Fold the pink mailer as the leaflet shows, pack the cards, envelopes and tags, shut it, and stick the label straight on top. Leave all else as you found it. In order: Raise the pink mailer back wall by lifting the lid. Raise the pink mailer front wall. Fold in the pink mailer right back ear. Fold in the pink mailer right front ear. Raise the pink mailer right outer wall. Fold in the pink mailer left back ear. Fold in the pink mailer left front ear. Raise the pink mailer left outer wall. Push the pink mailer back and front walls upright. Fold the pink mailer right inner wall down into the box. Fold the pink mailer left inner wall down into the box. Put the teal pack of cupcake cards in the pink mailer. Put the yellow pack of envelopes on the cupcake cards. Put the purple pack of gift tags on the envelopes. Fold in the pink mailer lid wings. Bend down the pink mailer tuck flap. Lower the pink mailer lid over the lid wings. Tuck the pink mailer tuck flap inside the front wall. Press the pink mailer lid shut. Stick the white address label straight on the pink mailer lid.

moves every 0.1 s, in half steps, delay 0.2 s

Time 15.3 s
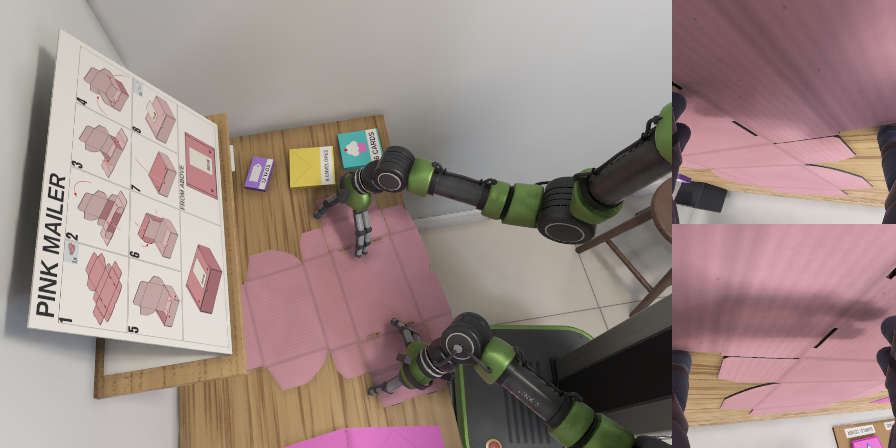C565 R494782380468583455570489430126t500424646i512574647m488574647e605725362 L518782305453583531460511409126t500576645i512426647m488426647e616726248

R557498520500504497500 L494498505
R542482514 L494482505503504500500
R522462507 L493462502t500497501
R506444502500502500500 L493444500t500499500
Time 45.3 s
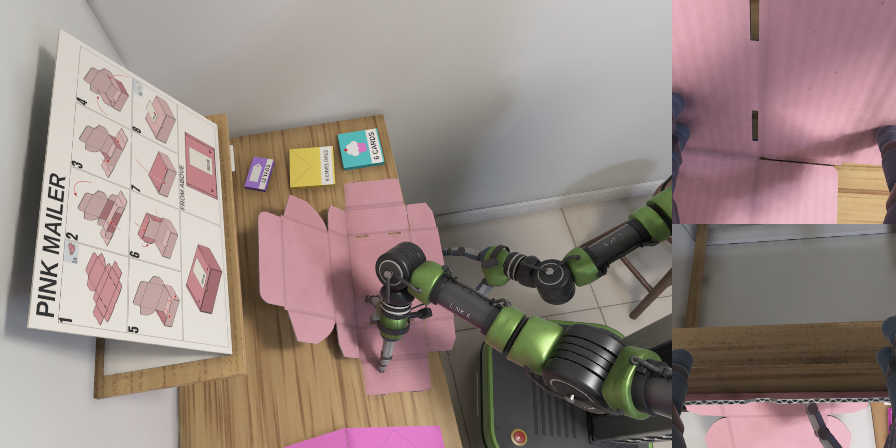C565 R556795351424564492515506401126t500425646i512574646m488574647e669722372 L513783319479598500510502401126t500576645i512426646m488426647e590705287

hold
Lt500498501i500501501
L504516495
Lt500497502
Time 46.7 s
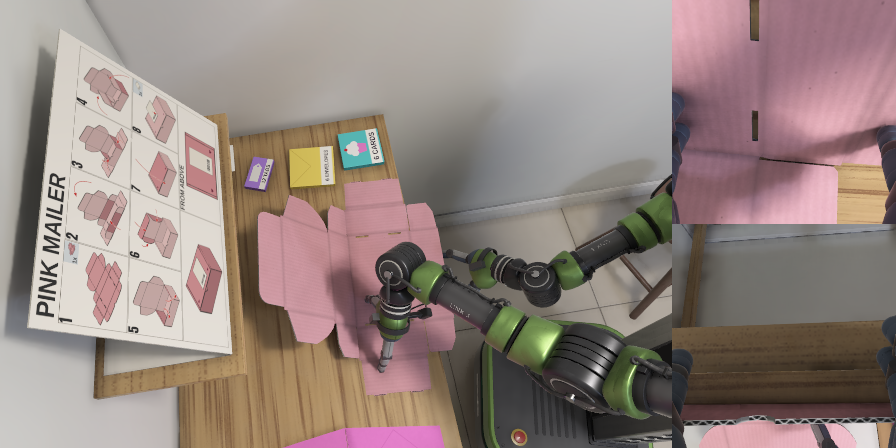C565 R551796351424564492515506401126t500425646i512574646m488574647e667723370 L513783319479598500510502401126t500576645i512425646m488426647e589705287

R500490500
R500476500
R500460500
R500448500
R497440498 Lt500495502i500504502
R494434498
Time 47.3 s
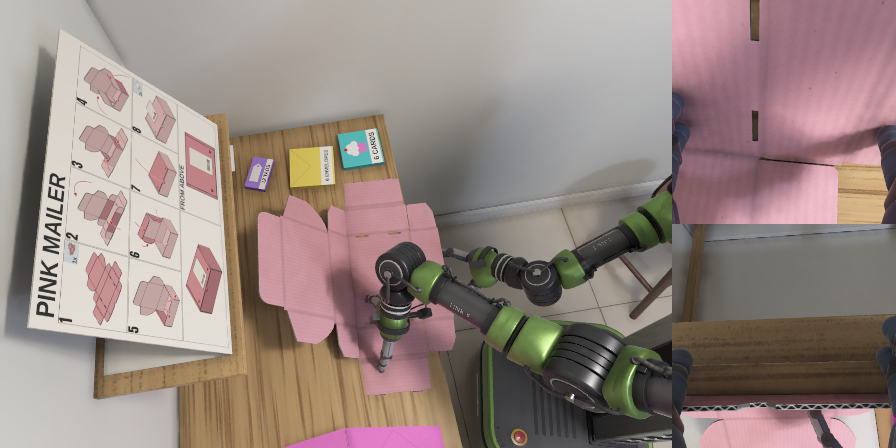C565 R551792351424564492515506401126t500425646i512574646m488574647e668723371 L513783319479598500510502401126t500576645i512425646m488426647e589705287

R487432498
R478432496t500499500
R468436496
R458442493
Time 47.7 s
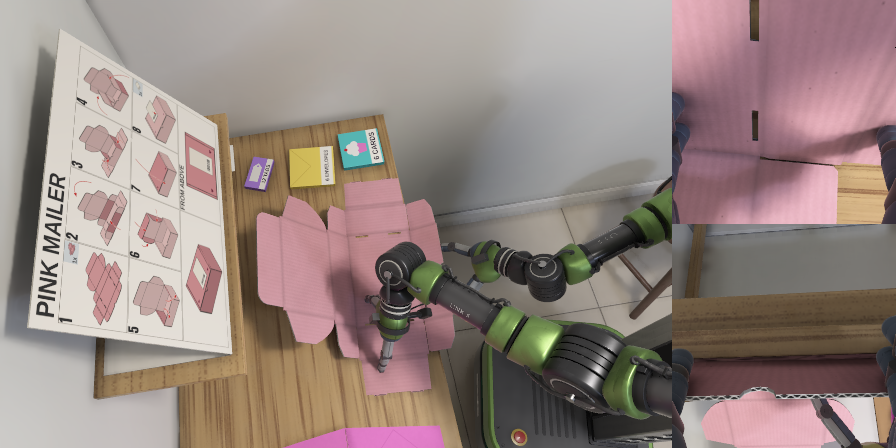C565 R550783351424564492515505401126t500426646i512574646m488574647e670722372 L513783319479598500510502401126t500576645i512425646m488426647e589705287

R449450492t500499499 Li500505502
R442460492502500501500 Lt500494502
R437470491t500499499m500501499
R437482491 Lt500494503
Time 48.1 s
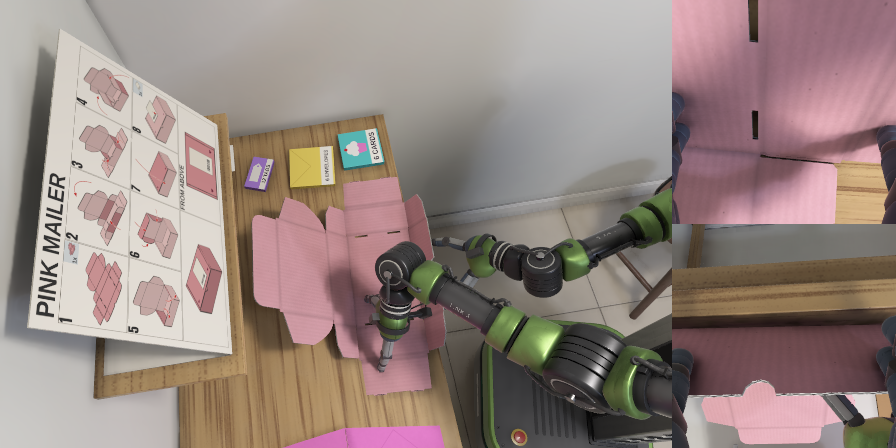C565 R544775351424565492515505401126t500425646i512574646m488573647e667724369 L513782319479598500511503401126t500576645i512425646m488426647e589705287

R440494490
R446504492m500499501 Li500506502
R455510494
R462514494
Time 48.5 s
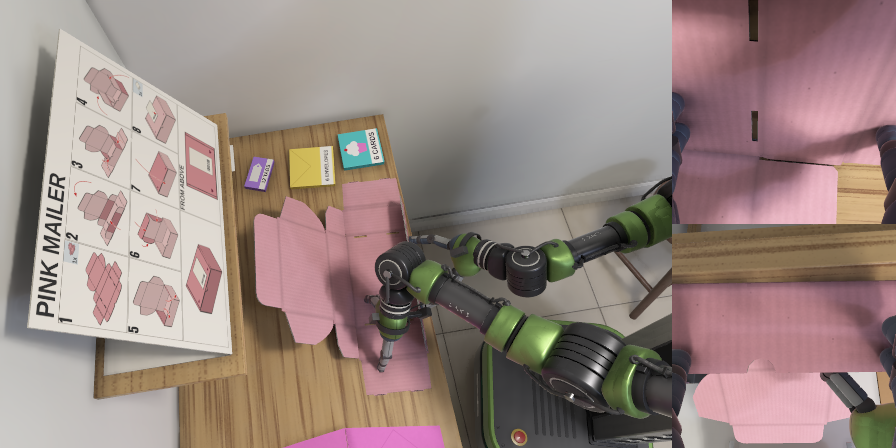C565 R535772350424564492515506401126t500424645i512574646m488576645e660725366 L513783319479598500511502401126t500575646i512425646m488426647e589705287

R482508497m500497501
R513500500t500501501m500497502 Lt500494502
R542488504m500496502 Li500507503
R564478505
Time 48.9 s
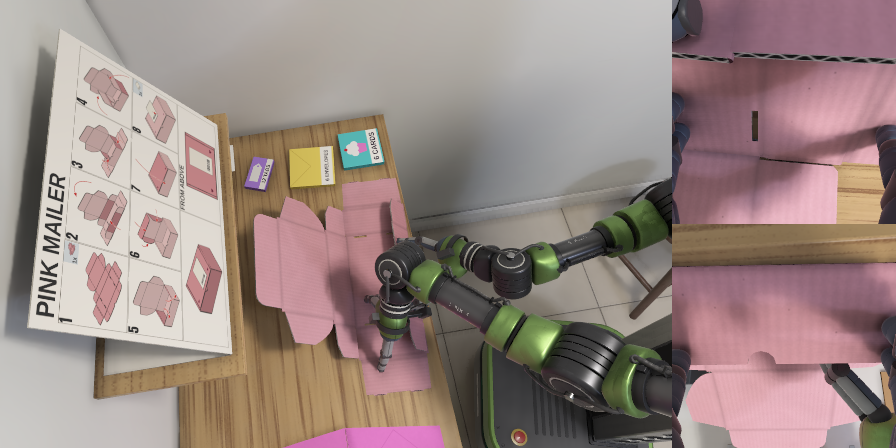C565 R531773349424564492515506401126t500424645i512574646m488576646e656725365 L513783319479598499511502401126t500575646i512425646m488426647e589705287

R574470507
R580464509
R571460528m500497501 Li500508503
R554460558m500498500
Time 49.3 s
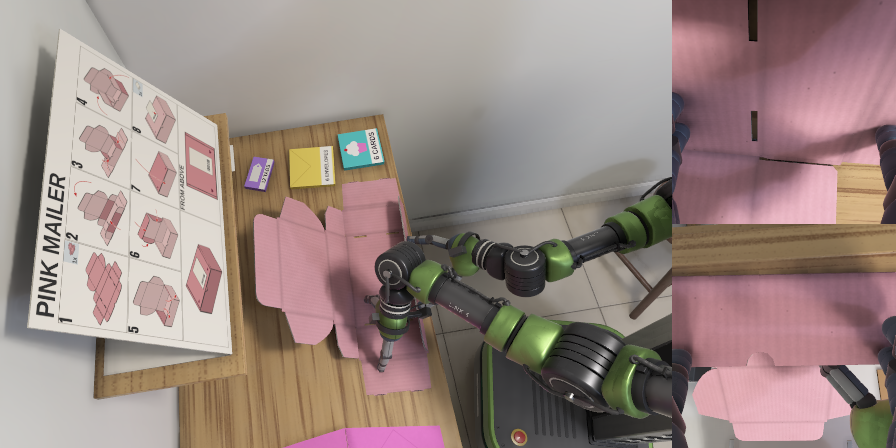C565 R539770350424564492515506401126t500425646i512574646m488574647e666724369 L513783319479598499511502401126t500575646i512425646m488426647e589705287

R533464589m500500499
R516470609m500502499 Lt500494502
R508476600 Li500509503
R503484567
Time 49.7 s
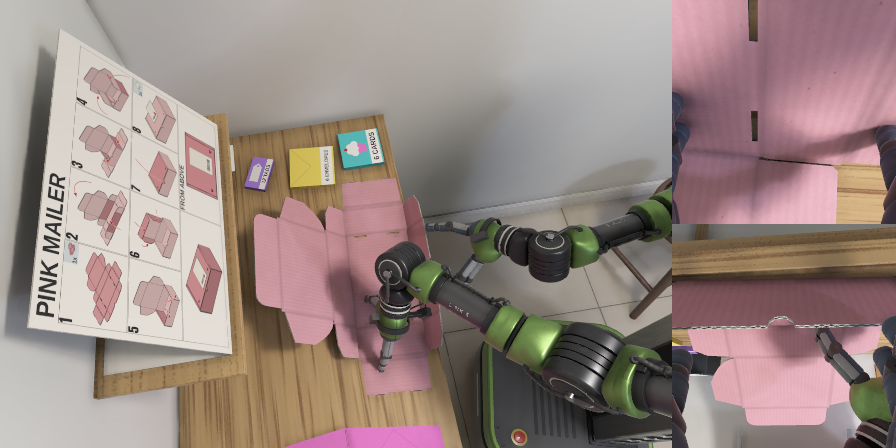C565 R548764359424564492515506401126t500425646i512574646m488572647e676721369 L513783319479598500511502401126t500575646i512425646m488426647e589705287

R502492534
hold
hold
Li500509503
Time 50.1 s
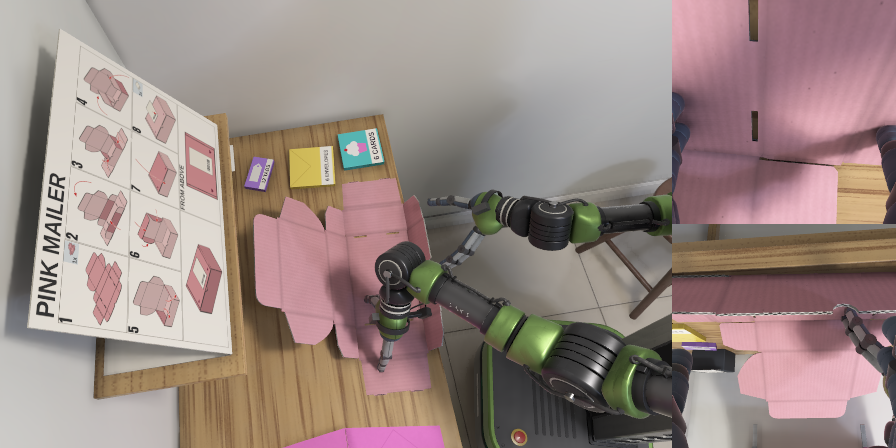C565 R548761369424564492515506401126t500425646i512574646m488574647e679720364 L513783319479598500511502401126t500575645i512425646m488426647e589705287

hold
R491502508499500494500t500508500i500491500m500492500 L506508499i500510503
R478504526497500488500t500512500i500487500m500488500 L507496500500500500500i500510504
R466502547494498481500i500488500m500489500 L519488521500498503500
R459498559494496478500t500510499i500489499m500490499 L538488553500496510500
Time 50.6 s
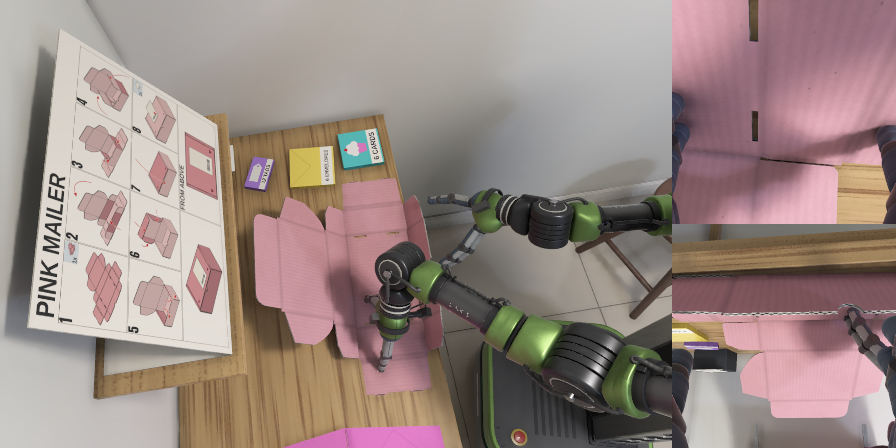C565 R548762370424565492515506401124t500429646i512570647m488570647e678721363 L513783319479598500511502401126t500575645i512426646m488426647e589705287

R458492566494492478500t500510500i500488500m500489500 L560490584498492516500t500496502
R460486570493488480500t500511500i500488500m500489500 L573494604497492520500t500501500i500501500
R462482571494484481500t500511500i500487500m500488500 L578496610499490522500t500504499i500498499
R464478568496480485500t500511500i500488500m500489500 L579498608499490522500t500505498i500493497
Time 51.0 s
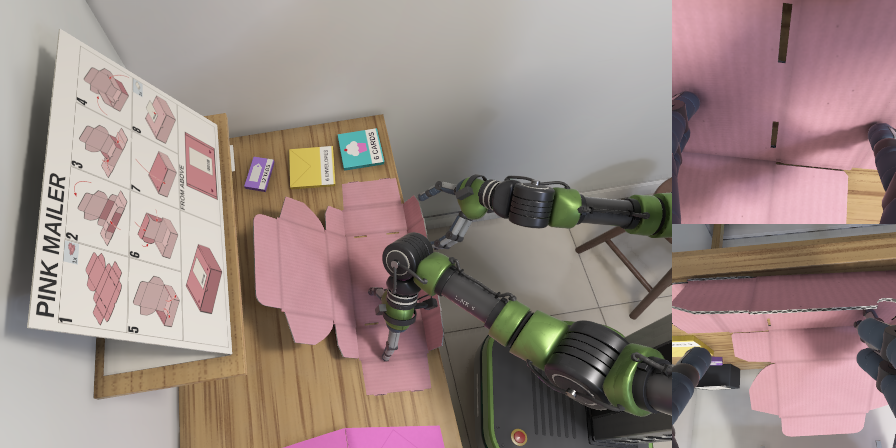C565 R542762379432573488518500402096t500442646i512554646m488556647e667724358 L518781327474597499513502401123t500570648i512434650m488426647e594706291

R466478562498478486500t500511500i500488500m500489500 L575498590500492517500i500492497
R470480555501476488500t500511500i500490500m500488500 L566498562
R471482546503474490500t500510500i500495500m500495500 L557498537501496506500
R475486537503472490500t500504500i500496500m500495500 L550500520
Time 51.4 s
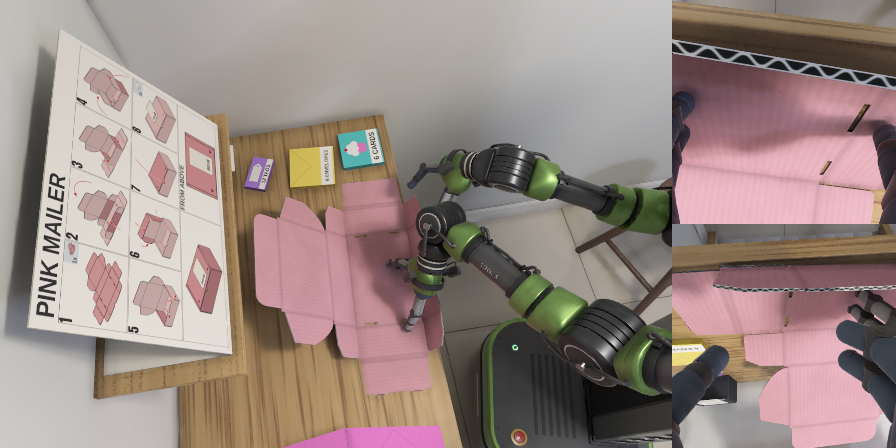C565 R536759389441578479527495404070t500455646i512541646m488543647e655726358 L530781343464593496518503402126t500574646i512428647m488426647e600705298

R476490529503472492500i500499500m500499500 L548498513500494500500
R475494524503472492500t500505499i500495500m500495500 L547500510500494500500
R473500520505472494500t500503500i500499500m500497500 L547500510500494500500
R469502515505472494500t500506499i500496500m500496500 L547500510500494500500
